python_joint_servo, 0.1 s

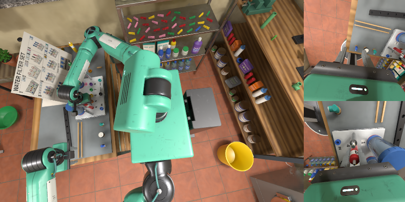R joints 74 47 -81 123 -101 94 153, 469 -177 1011, 0 0 -100, 98 20 0, 25. L joints 93 38 -83 121 -84 96 89, 465 119 1130, 0 0 -100, 11 -99 0, 50. Torso joints 718. Base. Camera 73 113 1836, -2 -31 -95, -99 10 -1
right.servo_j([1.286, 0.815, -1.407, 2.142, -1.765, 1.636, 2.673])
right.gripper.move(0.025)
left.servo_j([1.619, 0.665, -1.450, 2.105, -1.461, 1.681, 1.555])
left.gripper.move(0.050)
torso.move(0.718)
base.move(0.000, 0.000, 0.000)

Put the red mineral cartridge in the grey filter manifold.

right.servo_j([1.277, 0.816, -1.412, 2.139, -1.773, 1.627, 2.670])
right.gripper.move(0.012)
left.servo_j([1.620, 0.664, -1.449, 2.103, -1.460, 1.682, 1.554])
base.move(0.000, 0.000, 0.001)
